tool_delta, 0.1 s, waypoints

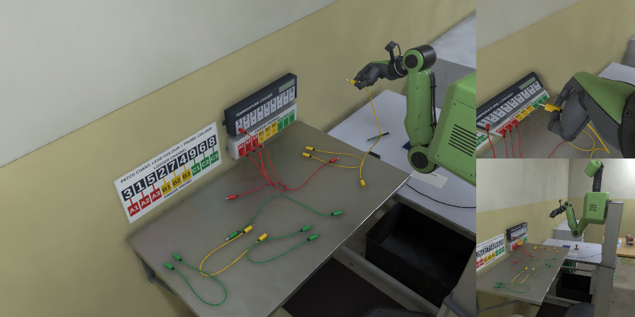R 315 687 1131, -75 66 -2, 12 16 98, 2, tips 18 35 106, 18 57 108, 6 45 63, -10 43 55. Base. Camera 1030, -5 65 76, 100 8 0

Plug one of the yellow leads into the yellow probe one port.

R501499502500500500498t501511494i502490494m500500500r500500500 B500500544
